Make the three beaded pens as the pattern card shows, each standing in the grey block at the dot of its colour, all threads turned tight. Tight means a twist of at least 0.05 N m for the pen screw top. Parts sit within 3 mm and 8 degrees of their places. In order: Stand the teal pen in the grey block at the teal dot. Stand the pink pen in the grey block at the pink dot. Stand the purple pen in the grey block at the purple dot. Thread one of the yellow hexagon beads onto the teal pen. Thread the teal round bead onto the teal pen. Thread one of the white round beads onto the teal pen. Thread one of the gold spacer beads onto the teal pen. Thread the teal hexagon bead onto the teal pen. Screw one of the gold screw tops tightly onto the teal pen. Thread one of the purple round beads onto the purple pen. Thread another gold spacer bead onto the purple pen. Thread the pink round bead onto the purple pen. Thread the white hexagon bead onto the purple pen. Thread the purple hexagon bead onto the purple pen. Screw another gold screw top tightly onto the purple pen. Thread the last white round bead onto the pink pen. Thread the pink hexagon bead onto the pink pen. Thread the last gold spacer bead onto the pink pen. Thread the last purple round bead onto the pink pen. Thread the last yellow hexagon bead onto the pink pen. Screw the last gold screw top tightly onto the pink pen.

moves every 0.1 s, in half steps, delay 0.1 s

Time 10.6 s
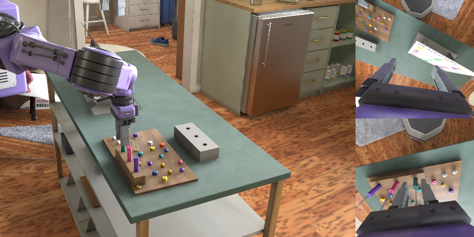C527 R464663527500600500457500590035e456576445 L444584621500600501436500577094e354520604

hold
R497502494500498500474
hold
hold
hold
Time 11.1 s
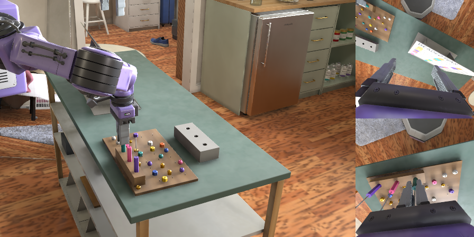C527 R464663527500600500457500590012e456577445 L444584621500600501436500577094e354520604

R497500492
R497488492500500500496
R497474492
R497448494
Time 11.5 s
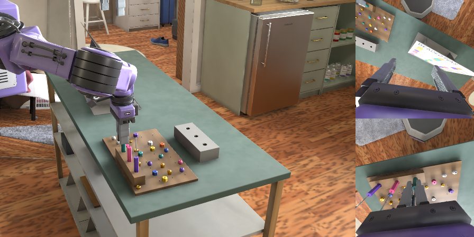C527 R464662527500600500457500590012e456577444 L444584621500600501436500577094e354520604

R503430495
R532432510e526474541
R564450525e542468569
R595474541e559464601
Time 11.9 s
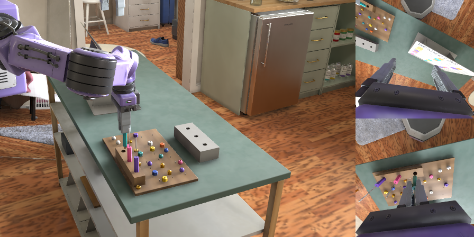C527 R466652528500600501457500590011e454576442 L444584620500600501436500577094e354520604

R612490551498498500500
R619500556
R619504556
R619504556502498498500
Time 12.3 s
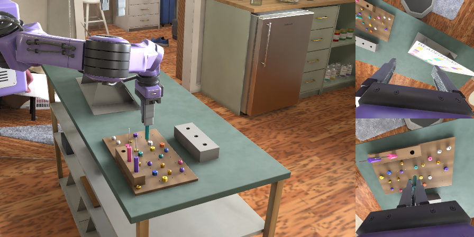C527 R484650537499600499456500590011e460571452 L444584621500600501436499577094e354519604

R619504554e541496633
R621504553502498498500e536508640
R619506552e531520647
R602506552500496498500e523526648
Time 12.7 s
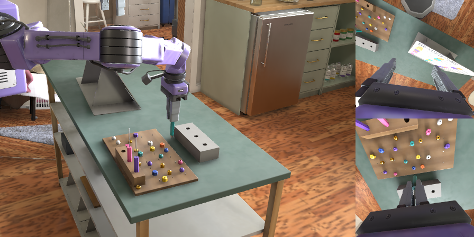C527 R504650546499600499455500589011e466569466 L444584621500600501436500577094e354520604

R580510547500496500500
R552508537500496500500
R532508526500496500500
R516504512
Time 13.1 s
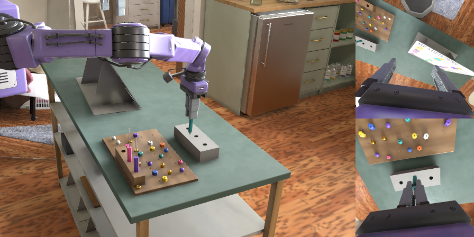C527 R518651554498600499454500589011e469571480 L444584621500600501436500577094e354520604

hold
hold
hold
hold
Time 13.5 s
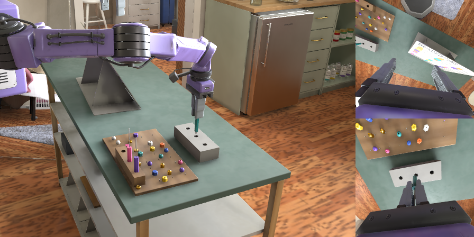C527 R521652554499600500455500589011e469572484 L444584621500600501436500577094e354520604

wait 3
R472504504
R473504506
hold
hold
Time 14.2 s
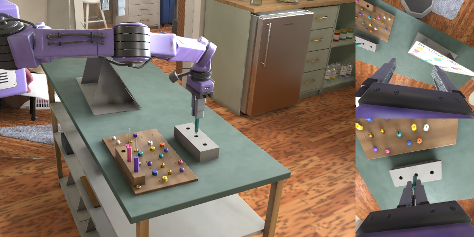C527 R521652555499600500455500589011e469572484 L444584621500600501436500577094e354520604

hold
hold
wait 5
R472514502498494500500
R472524502496494501500
